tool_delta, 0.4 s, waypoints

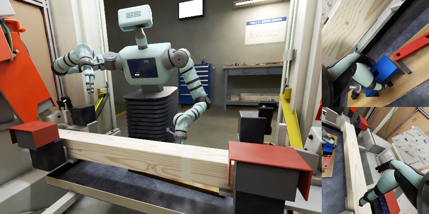R -323 72 761, 0 100 1, 32 1 -95, 81, tips 13 -10 103, 18 89 104, 3 90 105. L 50 426 693, 0 100 0, 35 0 94, 51, tips 13 -9 105, 18 -72 106, 4 -73 105. Base. Camera 870, -1 21 98, 100 4 0

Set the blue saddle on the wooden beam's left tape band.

R500500500t500500500i500500500m500500500 L499507453500500499485t501482497i499512499m500507499 B500500500
